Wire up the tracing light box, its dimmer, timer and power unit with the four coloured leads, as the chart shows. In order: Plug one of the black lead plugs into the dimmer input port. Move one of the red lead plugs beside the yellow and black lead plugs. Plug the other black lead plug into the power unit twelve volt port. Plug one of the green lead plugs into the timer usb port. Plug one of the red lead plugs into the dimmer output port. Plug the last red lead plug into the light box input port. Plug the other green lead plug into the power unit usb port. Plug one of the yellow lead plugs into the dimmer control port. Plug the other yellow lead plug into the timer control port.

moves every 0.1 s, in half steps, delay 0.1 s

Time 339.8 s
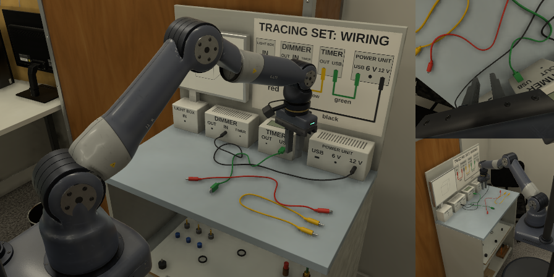C529 R558648484501600499451502587025e492554443

R532506390500560500500
R531512392500558502500
R529514398500554500500
R523516411500548500500
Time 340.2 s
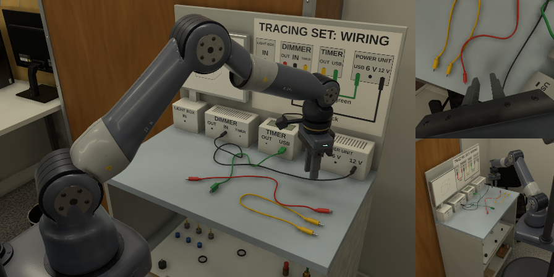C529 R565650460501600499493501600025e496552431

R517512436500536500500
R512508459500522500500
R504502479500510500500
hold
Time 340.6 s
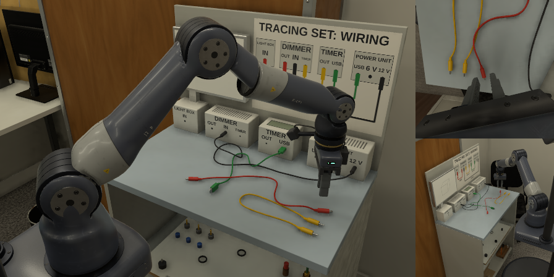C529 R568653450500600500512500599025e498552427

hold
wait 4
R500498500
hold
hold
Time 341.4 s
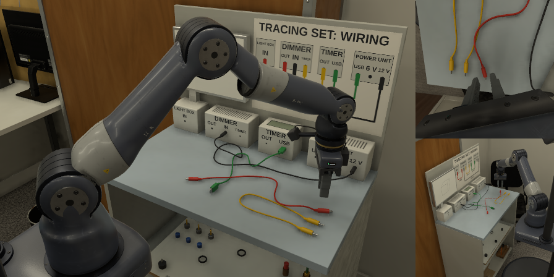C529 R568652450500600499512501599025e498552427

hold
R500526496500504500500
R501552494500508500500
R501560494500508500500
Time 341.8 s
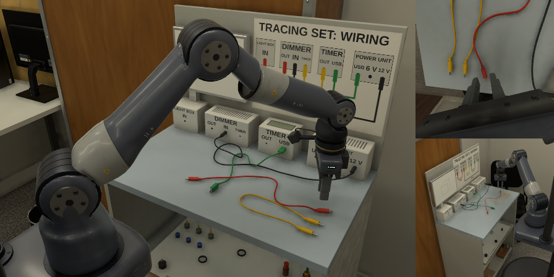C529 R569658450500600499515501599025e500555427

R500552496
R500540498
R500524498
R498510498
